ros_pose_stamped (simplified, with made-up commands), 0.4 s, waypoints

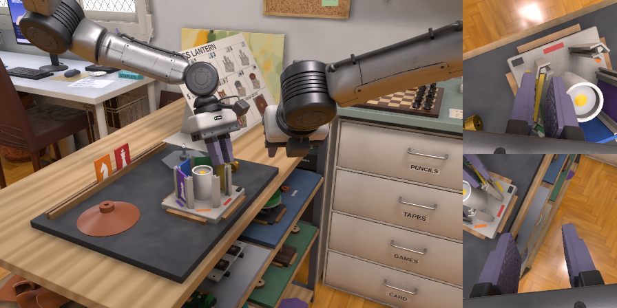R 302 -69 208, 50 46 -74, 68 -73 0, 44. L 340 111 114, -15 -40 -90, -94 34 0, 14. Base. Camera -287 -407 513, 71 56 -43, 61 -79 -2
right_pose: {position: {x: 0.3020, y: -0.0688, z: 0.2078}, orientation: {x: -0.867, y: -0.340, z: -0.338, w: 0.133}}
right_gripper: {position: 0.0437}
left_pose: {position: {x: 0.3396, y: 0.1113, z: 0.1139}, orientation: {x: 0.562, y: -0.798, z: 0.124, w: 0.179}}
left_gripper: {position: 0.0136}
base: {forward: 0.0000, left: 0.0000, turn_left: 0.000}

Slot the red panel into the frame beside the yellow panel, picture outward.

right_pose: {position: {x: 0.3023, y: -0.0686, z: 0.2076}, orientation: {x: -0.866, y: -0.343, z: -0.338, w: 0.132}}
left_pose: {position: {x: 0.3394, y: 0.1134, z: 0.1433}, orientation: {x: 0.562, y: -0.799, z: 0.125, w: 0.175}}
base: {forward: 0.0000, left: 0.0002, turn_left: 0.000}
